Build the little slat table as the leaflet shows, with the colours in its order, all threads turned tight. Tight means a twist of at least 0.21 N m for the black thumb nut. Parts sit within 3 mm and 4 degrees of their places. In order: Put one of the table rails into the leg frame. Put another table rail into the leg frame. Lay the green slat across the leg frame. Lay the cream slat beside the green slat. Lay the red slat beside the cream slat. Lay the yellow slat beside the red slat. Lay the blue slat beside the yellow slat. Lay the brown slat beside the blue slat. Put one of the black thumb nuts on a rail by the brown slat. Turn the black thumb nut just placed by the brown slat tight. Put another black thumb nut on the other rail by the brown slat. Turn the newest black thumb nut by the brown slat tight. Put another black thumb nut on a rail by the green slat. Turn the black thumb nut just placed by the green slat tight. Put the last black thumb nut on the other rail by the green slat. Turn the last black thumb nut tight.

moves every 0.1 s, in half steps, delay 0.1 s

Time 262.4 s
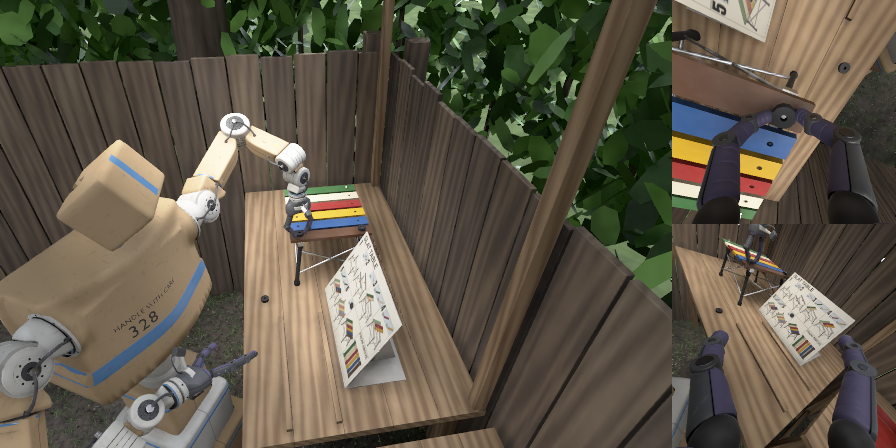C535 R434709411555522581581461455126t500426646i500574647e360716318 L467722547500600500407500463024t500520646i500480646e419632562

L498496500500610498500t500490496i500516494
L498496500502610498500t500488496i500518494
L498496500502612498500t500487495i500520493
L498496498500612500500t500486495e506482489
L498496498500612500500
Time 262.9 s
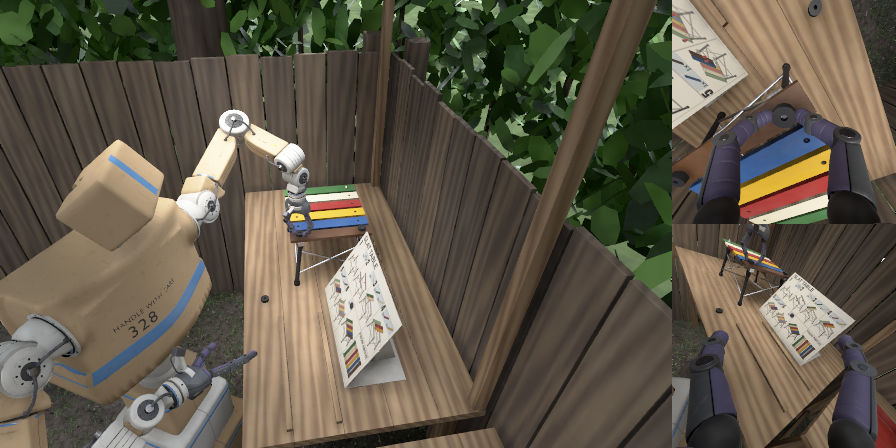C535 R434709411555522581581461455126t500426646i500574647e360716318 L467722547501600500418500557024t500521646i500480646e419628560

L500496500500610500500
L500496498500612500500
L500496498500612500500
L500496498500614498500
L500496498500612498500
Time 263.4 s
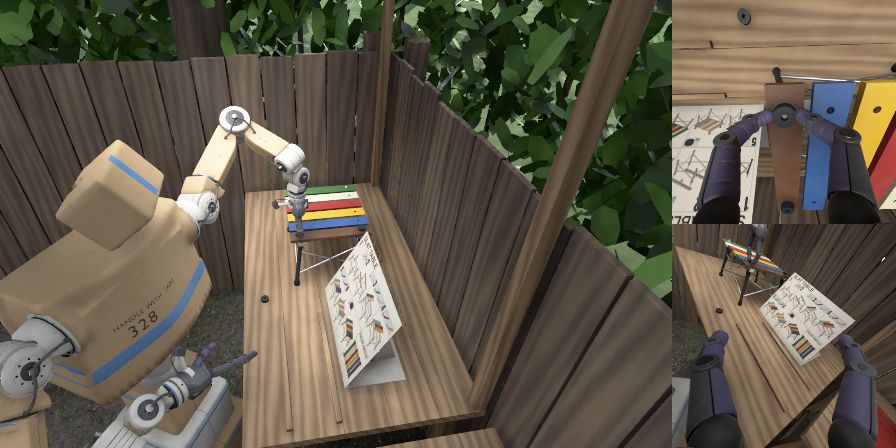C535 R434709411555522581581461455126t500426646i500574647e360716318 L467722548500600500503500600024t500521646i500480647e420625558

L501496496500610498500
L501496496500610498500
L499496496500610498500e508482485
L499496496500612500500
L499496494500614500500
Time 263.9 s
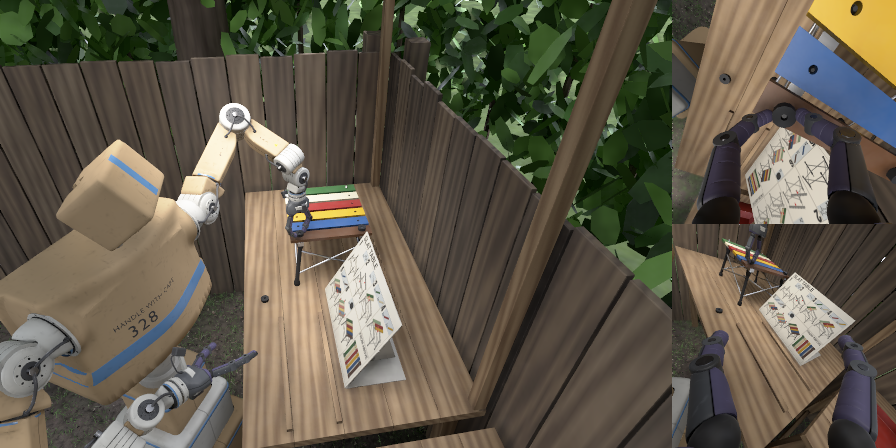C535 R434708411555522581581461455126t500426646i500574647e360715318 L467722548500600500585500552024t500521646i500480647e421620555

L499496494500612498500
L499496494500610498500
L499496496500610500500
L499498496500612500500
L497498494500614500500
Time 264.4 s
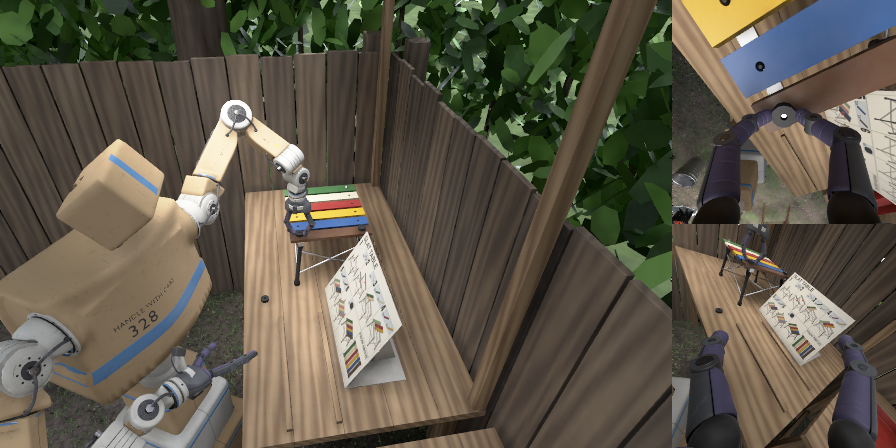C535 R434709411555522581581461455126t500426646i500574647e360715318 L467722548500600501590500457024t500520646i500480647e423617551

L497496494500610500500
L497496496498610500500
L497498496498610500500
L495498495500612500500e511486481
L494496497500612500500
